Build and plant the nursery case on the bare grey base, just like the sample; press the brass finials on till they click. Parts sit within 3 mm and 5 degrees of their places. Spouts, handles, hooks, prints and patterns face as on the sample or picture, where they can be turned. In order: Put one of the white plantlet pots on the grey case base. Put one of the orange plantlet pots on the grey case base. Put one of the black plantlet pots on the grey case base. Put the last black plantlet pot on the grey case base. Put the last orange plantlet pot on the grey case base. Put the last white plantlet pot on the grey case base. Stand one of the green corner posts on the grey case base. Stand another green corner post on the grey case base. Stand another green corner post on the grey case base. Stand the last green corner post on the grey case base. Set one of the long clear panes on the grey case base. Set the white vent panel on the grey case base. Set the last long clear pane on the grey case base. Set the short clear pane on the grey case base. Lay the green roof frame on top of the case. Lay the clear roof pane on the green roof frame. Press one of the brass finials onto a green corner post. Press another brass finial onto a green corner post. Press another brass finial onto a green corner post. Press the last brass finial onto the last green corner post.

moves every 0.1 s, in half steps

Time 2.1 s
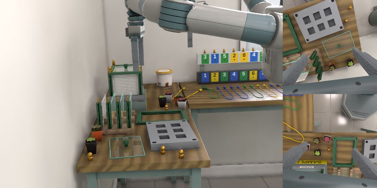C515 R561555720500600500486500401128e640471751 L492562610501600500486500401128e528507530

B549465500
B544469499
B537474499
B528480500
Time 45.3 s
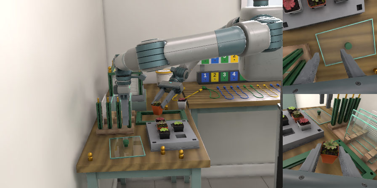C515 R514626679447548430420500560048e603557782 L477624612500600500500500400060e509539535

R526474436507470496500
R535468415507464496500
R541462398507458496500
R545460388505454497500
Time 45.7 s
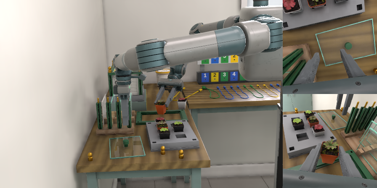C515 R519621666462551423410499544048e587543779 L477624612500600500500500400060e509539535

R547460388503452497500
R549462386500452498500
R549470387496452501500
R550482391492452502500
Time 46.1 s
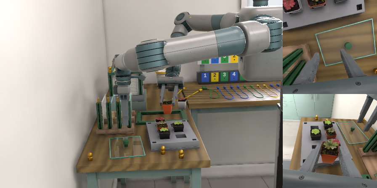C515 R527616648483550415402500519048e563526766 L477624612500600500500500400060e509539535

R544500401490452502500e378462385
R539518415488456503500e393494390
R533534432488464501500e417520409
R524542453
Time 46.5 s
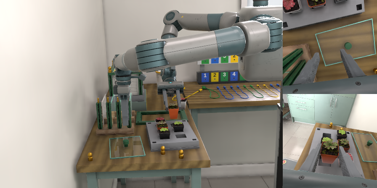C515 R532619635503545411400499496048e546522749 L477624612500600500500500400060e509539535

R514538474
hold
hold
R502502500500500502500
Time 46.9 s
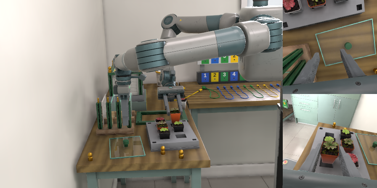C515 R533623633505544410400499494048e543527746 L477624612500600500500500400060e509539535

hold
hold
R504512499
R504524501
R504538501
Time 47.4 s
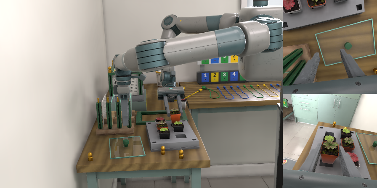C515 R534625633505544410400499494048e543529746 L477624612500600500500500400060e509539535

R504540501
R502536501
R502528500
R502518500
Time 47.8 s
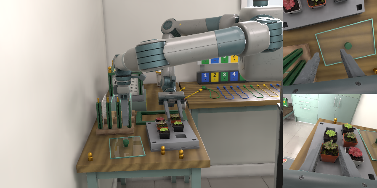C515 R534631633505544410400499494048e543534745 L477624612500600500500500400060e509539535

hold
hold
hold
hold
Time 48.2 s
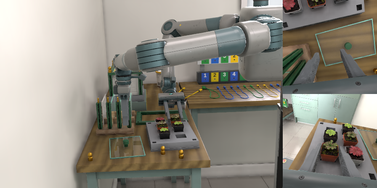C515 R534631633505543410400499494048e543535745 L477624612500600500500500400060e509539535

R502498500500500500500
hold
R501498498
hold
R502498500500500500500
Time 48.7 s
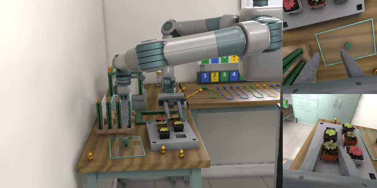C515 R534631633505543410400499494048e543535745 L477624612500600500500500400060e509539535

hold
hold
hold
R502498500500500500512
hold
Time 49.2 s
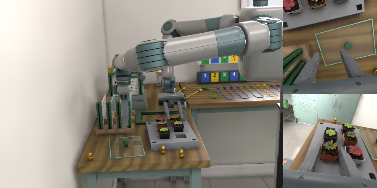C515 R534631634505542410400499494060e543535745 L477624612500600500500500400060e509539535

hold
hold
R502494500502500501500
R501474504504500501500
R499456513507504502500
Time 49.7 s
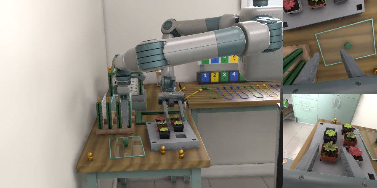C515 R533629634505543410400499494060e543534745 L477624612500600500500500400060e509539535

R490448529514514507500
R484454545519524510500
R481462558526532512500
R480470571528536514500
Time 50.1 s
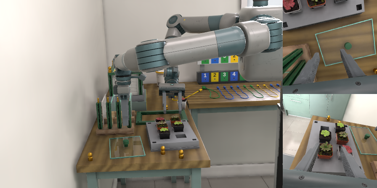C515 R530622641491553415400494506060e551528755 L477624612500600500500500400060e509539535

R483482584532536515500
R486490598536532514500e627550593
R489498608538532513500e612534572
R494500612540530513500e593512554
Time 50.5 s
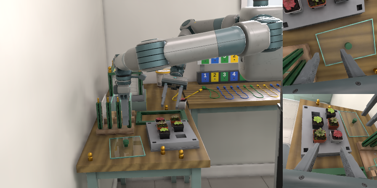C515 R528621656473566430404483522060e572537772 L477624612500600500500500400060e509539535

R500504621541526509500e585494547
R508502630545522506500e580484541
R522504637547516497500e572472534
R535504638547512491500e562462526
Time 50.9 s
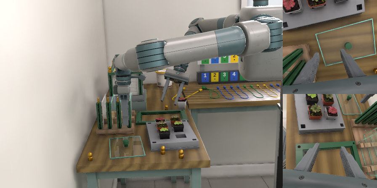C515 R529622677463579451407474528060e586535779 L477624612500600500500500400060e509539535

R545506637548508484500e559464525
R553504633546504479500e555468522
R559504628545502473500
R564502620542502467500
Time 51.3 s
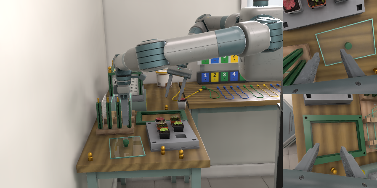C515 R536623698471592473406478525060e596530783 L477624612500600500500500400060e509539535

R566502614539502464500
R567502607536504463500e518488506
R565504600532504462500
R558508587528506464500
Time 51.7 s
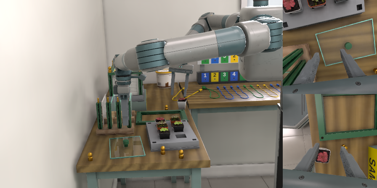C515 R546623716490599492403492524060e601528785 L477624612500600500500500400060e509539535

R544514564522504472500
R528518541516504482500
R515514519
hold
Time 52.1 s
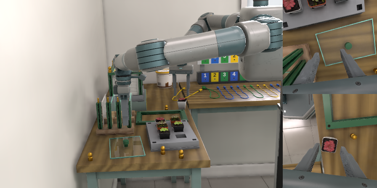C515 R551626723499600501403499525060e600528785 L477624612500600500500500400060e509539535

hold
hold
R501500498
R503512495
R503526495500500498500
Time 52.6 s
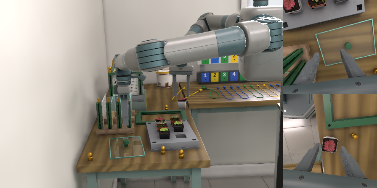C515 R551627723500600501403500526060e600528784 L477624612500600500500500400060e509539535

R503542495
R501548498
R503546497
R503536497
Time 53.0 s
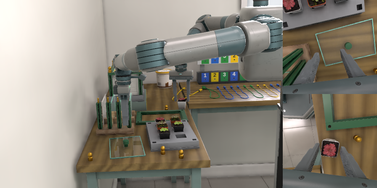C515 R551634722501600501403501526060e597531784 L477624612500600500500500400060e509539535

R501522498
R501510498
hold
hold
hold
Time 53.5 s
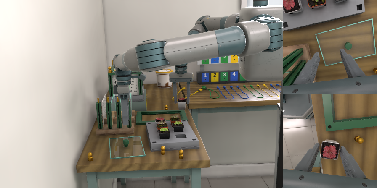C515 R551637722501600501403500525060e596532783 L477624612500600500500500400060e509539535

R501498498498500500487
hold
hold
hold
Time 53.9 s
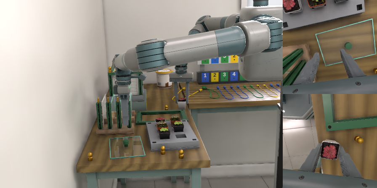C515 R551637722501600500403501525048e597532784 L477624612500600500500500400060e509539535

R501494498
R501474498
R501450494e500478502
R497428470502498501500e482468494
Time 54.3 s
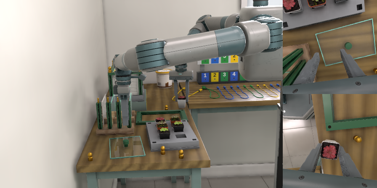C515 R551633722500600500403500525048e598531784 L477624612500600500500500400060e509539535

R494420440502496501500e454464486
R489430404502494500500e411470470
R485446378500492500500e377470451
R484460364500490500500
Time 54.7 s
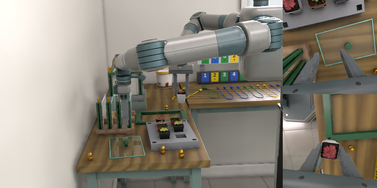C515 R549622708500600500403500522048e587526780 L477624612500600500500500400060e509539535

R484466358500490500500
R484468356500490500500
R485468353500490500500e352484396
R485468353498490500500e361482385
